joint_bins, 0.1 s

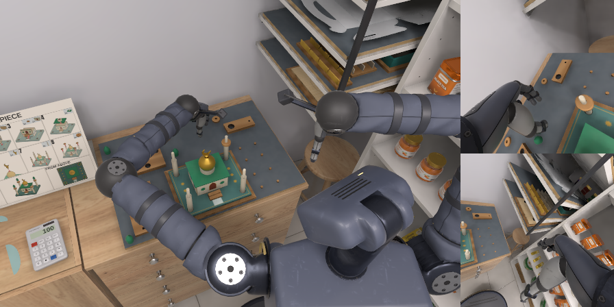R joints 156 11 -94 100 -59 105 -68, 330 0 444, 0 0 -100, 87 -50 0, 96, tips 15 -12 123, 21 106 124, 4 106 125, -13 107 122, -28 104 102. L joints 111 55 -115 90 86 -49 28, 631 303 154, -2 0 -100, -98 19 2, 41, tips 15 -19 125, 24 -75 125, 6 -75 125, -10 -40 66, -22 -39 60. Torso joints 644. Base. Camera -198 250 1077, 61 -4 -79, -3 -100 2

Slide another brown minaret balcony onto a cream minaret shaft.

128 128 128 128 128 128 128 255 128 128 128 128 128 128 128 128 128 128 128 128 128 128 128 122 127 130 114 132 130 121 111 128 128 128 128 128 128 128 128 128 128 128 128 128 128 128 128 128 128 128
